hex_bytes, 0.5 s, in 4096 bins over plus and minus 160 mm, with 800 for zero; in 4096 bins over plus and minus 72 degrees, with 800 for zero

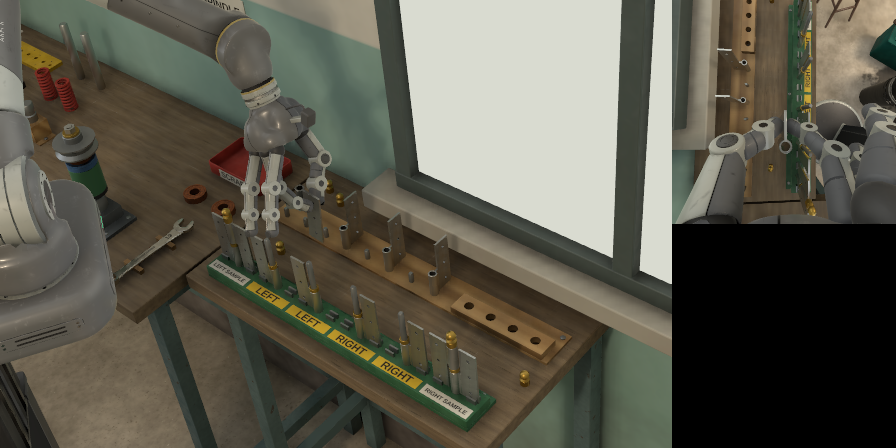R -206 1147 1396, 28 89 -35, -70 -6 -71, 0, tips 0 -12 176, 30 107 170, 0 10 178, -30 107 170. Camera 1365, -9 65 75, 99 14 0

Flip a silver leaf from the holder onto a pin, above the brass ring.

6E484B7967FE6227DCFF980080080080080B7F48008008008008107F9
